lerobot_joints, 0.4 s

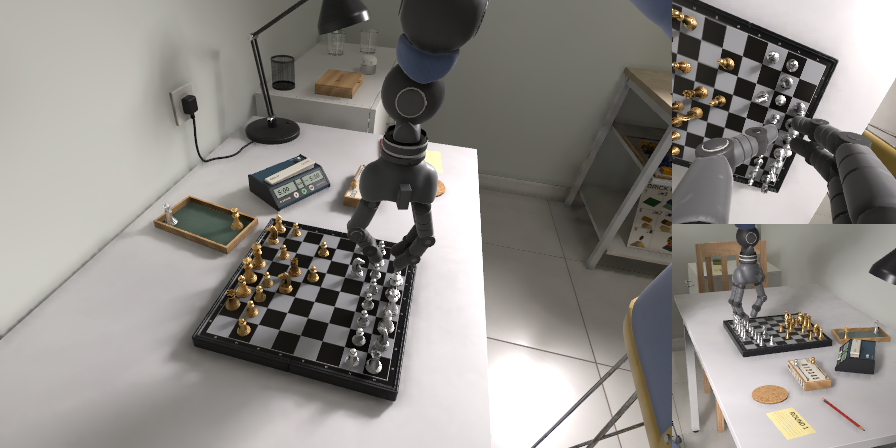R joints 122 35 -119 138 -64 10 -14, 518 -138 106, -1 1 -100, -92 -39 0, 16, tips 0 -20 177, 15 19 178, -15 19 178. Torso joints 537. Camera 442 338 532, 26 -74 -62, -93 -36 4
{"j1.pos": 121.6, "j2.pos": 34.9, "j3.pos": -119.2, "j4.pos": 137.8, "j5.pos": -64.4, "j6.pos": 10.2, "j7.pos": -14.3, "grip.pos": 10, "thumb_x.pos": 0.0, "thumb_y.pos": -19.6, "thumb_z.pos": 176.7, "index_x.pos": 15.2, "index_y.pos": 18.8, "index_z.pos": 177.8, "middle_x.pos": -15.2, "middle_y.pos": 18.7, "middle_z.pos": 178.2, "t1.pos": 537.1}

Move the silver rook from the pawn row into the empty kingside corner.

{"j1.pos": 122.2, "j2.pos": 40.6, "j3.pos": -121.4, "j4.pos": 136.5, "j5.pos": -66.8, "j6.pos": 10.0, "j7.pos": -23.5, "grip.pos": 10, "thumb_x.pos": 0.0, "thumb_y.pos": -18.8, "thumb_z.pos": 176.6, "index_x.pos": 15.2, "index_y.pos": 18.9, "index_z.pos": 177.7, "middle_x.pos": -15.2, "middle_y.pos": 18.5, "middle_z.pos": 178.2, "t1.pos": 537.2}
